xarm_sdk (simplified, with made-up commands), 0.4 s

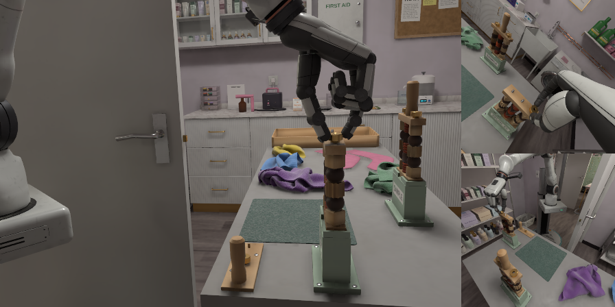R 497 -531 1084, 3 -2 -100, 77 -64 4, 8, tips 21 46 176, 23 86 177, 9 63 98, -14 60 88, -31 58 79. Base. Camera -71 -904 1187, 65 74 -20, 74 -67 -5
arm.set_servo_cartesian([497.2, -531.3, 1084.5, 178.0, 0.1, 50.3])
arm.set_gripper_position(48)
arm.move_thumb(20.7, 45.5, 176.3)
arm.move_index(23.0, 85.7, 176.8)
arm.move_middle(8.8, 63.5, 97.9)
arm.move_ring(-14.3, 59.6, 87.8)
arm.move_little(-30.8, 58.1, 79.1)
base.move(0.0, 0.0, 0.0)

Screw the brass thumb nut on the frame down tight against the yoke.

arm.set_servo_cartesian([497.5, -530.8, 1084.6, 178.0, 0.1, 50.3])
arm.set_gripper_position(93)
arm.move_thumb(13.5, 41.7, 176.3)
arm.move_index(29.4, 90.3, 176.9)
arm.move_middle(8.8, 63.4, 97.9)
arm.move_ring(-14.3, 59.6, 88.1)
arm.move_little(-30.4, 58.1, 79.0)
base.move(-0.1, 0.0, 0.0)
